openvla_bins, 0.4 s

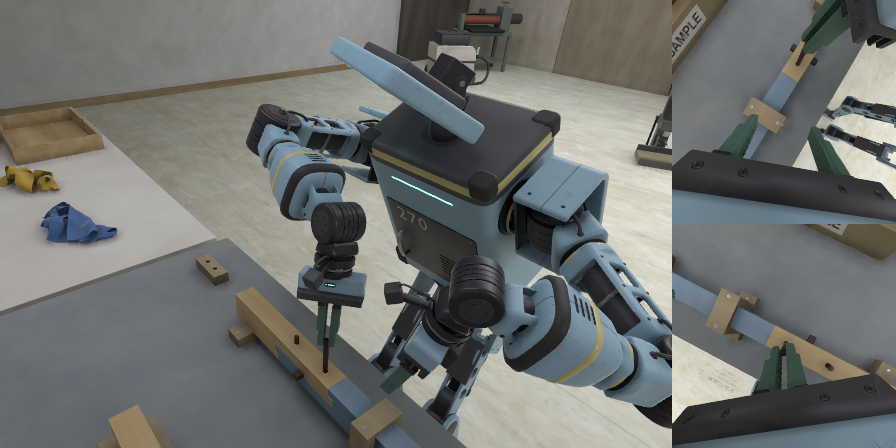R -16 200 813, -10 97 21, -98 -13 14, 8. L 101 226 728, -39 67 63, 51 -42 75, 70. Base. Camera 742, 4 -87 -50

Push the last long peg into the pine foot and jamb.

128 135 132 128 128 128 1 128 128 128 128 128 128 162 128 128 128
